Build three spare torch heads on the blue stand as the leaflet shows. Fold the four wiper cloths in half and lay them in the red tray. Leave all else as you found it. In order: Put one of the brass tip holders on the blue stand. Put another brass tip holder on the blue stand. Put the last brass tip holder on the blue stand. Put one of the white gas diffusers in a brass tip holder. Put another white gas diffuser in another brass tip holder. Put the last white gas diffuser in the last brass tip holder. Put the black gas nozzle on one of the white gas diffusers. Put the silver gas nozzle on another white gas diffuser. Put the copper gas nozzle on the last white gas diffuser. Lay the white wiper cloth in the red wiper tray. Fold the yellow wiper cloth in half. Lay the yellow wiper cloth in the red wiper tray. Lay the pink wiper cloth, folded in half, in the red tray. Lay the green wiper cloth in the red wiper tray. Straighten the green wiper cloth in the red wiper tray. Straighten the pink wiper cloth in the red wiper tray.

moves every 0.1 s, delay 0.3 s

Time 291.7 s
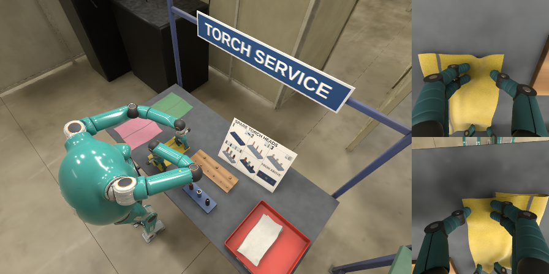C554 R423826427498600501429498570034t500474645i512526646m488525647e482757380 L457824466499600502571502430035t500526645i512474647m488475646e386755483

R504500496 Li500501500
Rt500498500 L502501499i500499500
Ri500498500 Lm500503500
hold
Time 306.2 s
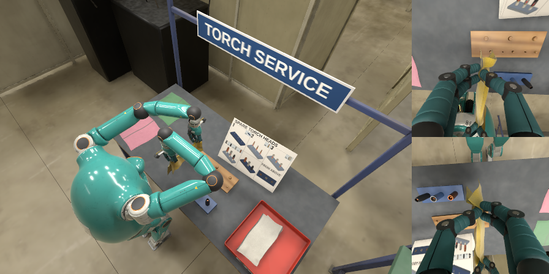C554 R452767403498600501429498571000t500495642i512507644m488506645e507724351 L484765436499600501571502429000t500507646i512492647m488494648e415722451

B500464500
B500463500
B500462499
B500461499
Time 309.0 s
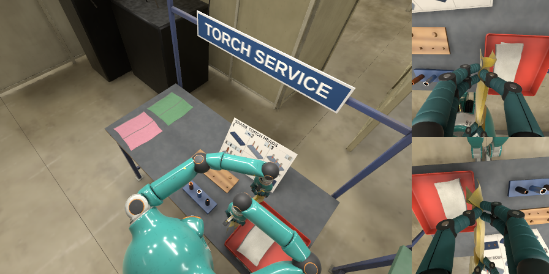C554 R530767325498600501430498571000t500495642i512507644m488506645e584724274 L562765358499600501570502429000t500507646i512492647m488494648e492722375

B499482499
B500484500
B500486501
B500488500
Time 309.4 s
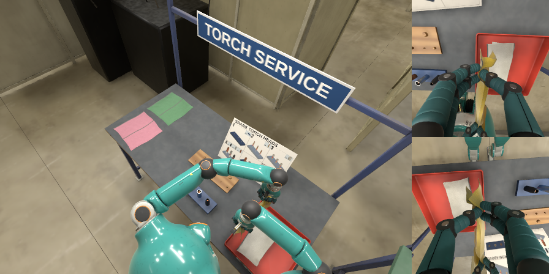C554 R538767317498600501430498571000t500495642i512507644m488506645e593724266 L570765350499600501570502429000t500507646i512492647m488494648e501722366

B500490500
B500492500
B500494500
B500496500
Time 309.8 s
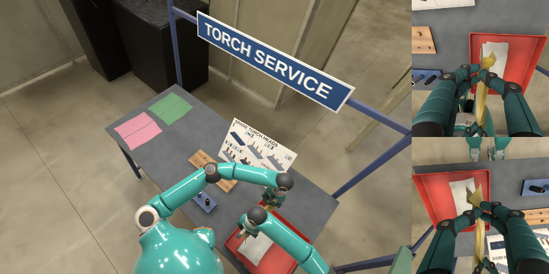C554 R541767314498600501430498571000t500495642i512507644m488506645e596724263 L574765346499600501570502429000t500507646i512492647m488494648e504722363

hold
hold
B500499500
B500498500
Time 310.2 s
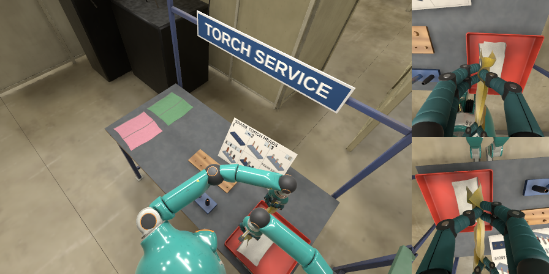C554 R544767312498600501430498571000t500495642i512507644m488506645e598724261 L576765344499600501570502429000t500507646i512492647m488494648e506722361

B500497500
B500496500
B500495500
B500494500
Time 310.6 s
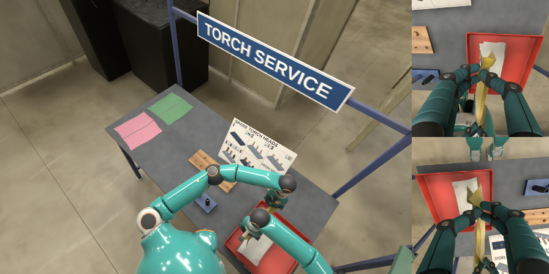C554 R544767311498600501430498571000t500495642i512507644m488506645e598724260 L576765344499600501570502429000t500507646i512492647m488494648e506722360

B500493500
B500493500
B500492500
B500492500
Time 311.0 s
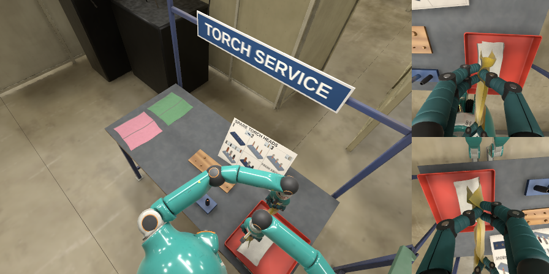C554 R545767310498600501430498571000t500495642i512507644m488506645e600724259 L577765342499600501570502429000t500507646i512492647m488494648e507722359

B500491500
B500491500
B500490500
B500490500
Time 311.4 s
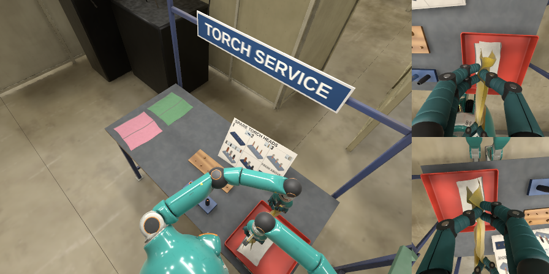C554 R548767307498600501430498571000t500495642i512507644m488506645e602724257 L580765340499600501570502429000t500507646i512492647m488494648e510722357

B500490500
B500490500
B500489500
B500489500
